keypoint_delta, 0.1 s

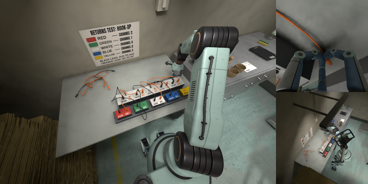R 322 628 560, 3 100 -8, 84 2 54, 0, tips 0 -2 132, 10 7 131, -7 4 131. Base. Camera 1503, 0 85 53, 100 0 0

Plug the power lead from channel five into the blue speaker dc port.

R500482500494500496506500504t500514488i483488485m519488482 B500500500
